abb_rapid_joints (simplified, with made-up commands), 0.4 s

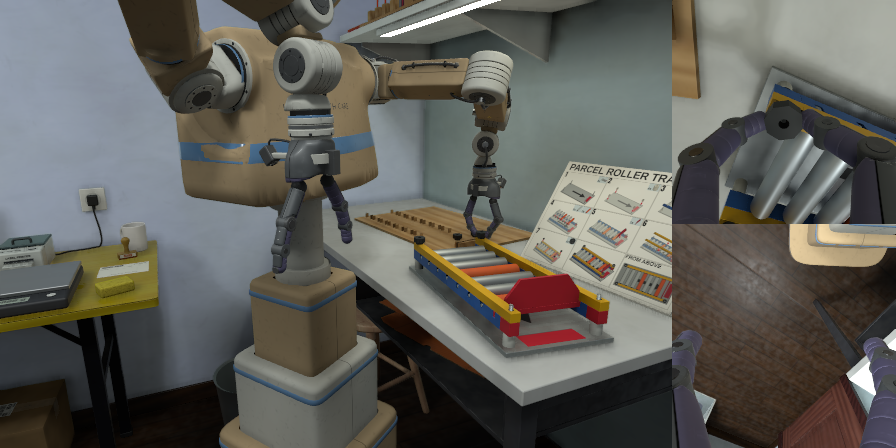R joints 133 41 -128 141 -62 14 92, 270 -278 245, 0 0 -100, 0 100 0, 126, tips 0 -74 146, 0 74 147. L joints 92 -10 115 119 67 -11 -33, 264 437 97, 0 1 -100, 96 -28 0, 22, tips 0 20 146, 0 -19 146. Torso joints 574. Base. Camera 650 -746 428, -58 78 -24, 81 59 -3
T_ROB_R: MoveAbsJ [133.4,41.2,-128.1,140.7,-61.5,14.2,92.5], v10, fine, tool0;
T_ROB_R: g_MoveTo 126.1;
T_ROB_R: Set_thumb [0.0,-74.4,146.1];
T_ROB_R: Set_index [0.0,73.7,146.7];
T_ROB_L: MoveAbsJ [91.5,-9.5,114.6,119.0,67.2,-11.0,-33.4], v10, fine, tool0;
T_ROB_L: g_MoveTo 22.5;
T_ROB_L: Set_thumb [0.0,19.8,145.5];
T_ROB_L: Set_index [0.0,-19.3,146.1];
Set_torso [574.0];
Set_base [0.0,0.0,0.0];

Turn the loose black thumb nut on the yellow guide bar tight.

T_ROB_R: Set_index [0.0,73.6,146.8];
T_ROB_L: MoveAbsJ [91.1,-9.4,113.9,119.3,68.3,-11.9,-84.5], v10, fine, tool0;
T_ROB_L: g_MoveTo 7.8;
T_ROB_L: Set_thumb [0.0,-5.4,133.8];
T_ROB_L: Set_index [0.0,15.2,127.4];
Set_base [-0.1,0.2,0.0];
